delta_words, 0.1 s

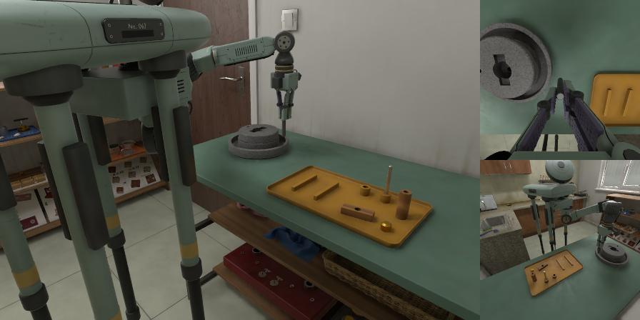R 147 297 1117, 0 100 0, 68 0 -73, 11. Base. Camera 474, -1 39 92, 100 4 0

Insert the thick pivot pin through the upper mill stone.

R left 31 up 7 away 46 tipaway 0 close 11 B500500500
